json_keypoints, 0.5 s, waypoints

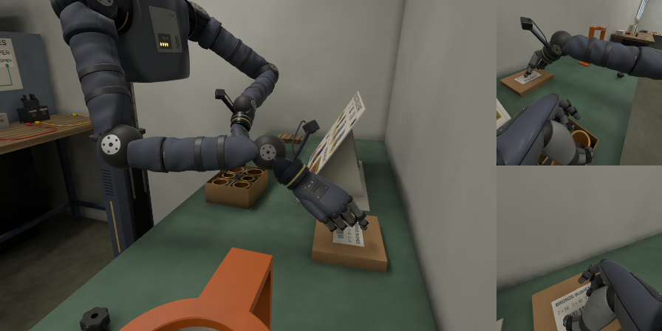R 663 -184 60, 40 51 -77, 79 -62 0, 40, tips 15 9 124, 15 84 125, 6 43 74, -10 41 65, -22 39 59. L 318 -90 101, -40 -53 -75, -80 60 -1, 34, tips 15 -13 124, 15 -80 125, 6 -43 74, -10 -40 66, -21 -39 60. Base. Camera 674 -796 385, -34 88 -34, 93 36 -1
{"right": {"points": [615.8, -245.3, 152.3, 639.9, -165.9, 60.5, 686.8, -202.9, 60.4], "thumb": [15.4, 9.0, 124.3], "index": [15.3, 84.2, 125.3], "middle": [6.2, 43.2, 74.3], "ring": [-9.7, 40.7, 65.4], "little": [-21.6, 39.5, 59.2]}, "left": {"points": [365.9, -26.2, 190.6, 296.7, -74.2, 101.0, 339.5, -106.6, 101.3], "thumb": [14.8, -13.1, 124.3], "index": [14.9, -80.3, 125.0], "middle": [6.2, -43.4, 73.8], "ring": [-9.8, -40.3, 65.9], "little": [-21.4, -38.8, 59.7]}, "base": [0.0, 0.0, 0.000]}

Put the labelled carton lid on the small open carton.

{"right": {"points": [603.1, -248.3, 128.7, 627.6, -169.8, 36.4, 674.3, -206.6, 36.7], "thumb": [15.5, 9.1, 124.3], "index": [15.4, 84.4, 125.3], "ring": [-9.7, 40.7, 65.5], "little": [-21.4, 39.5, 59.3]}, "left": {"points": [365.8, -26.2, 190.6, 296.5, -74.1, 101.0, 339.5, -106.7, 101.4], "thumb": [14.8, -13.0, 124.3], "index": [14.8, -80.4, 125.0], "middle": [6.3, -43.2, 73.7], "ring": [-9.8, -40.3, 65.7], "little": [-21.0, -39.3, 59.3]}, "base": [0.1, 0.0, 0.000]}
